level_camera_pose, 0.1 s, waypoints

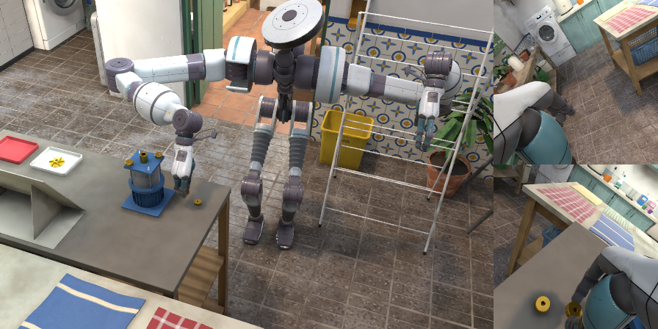R -179 1194 1326, 0 100 0, -23 0 -97, 10, tips 20 37 153, 24 79 154, 9 55 79. L 661 995 1447, 0 100 0, 17 0 98, 119, tips 21 14 152, 30 -130 154, 6 -130 154. Base. Camera 1253, 2 63 78, 100 -4 0
R455798582500600500477500403010t500500500i500500500m500500500 L665749612500600500517500598119t500500500i500500500m500500500 B500500500

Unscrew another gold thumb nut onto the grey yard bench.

R455805582500600500477500403000t502513497i502488497
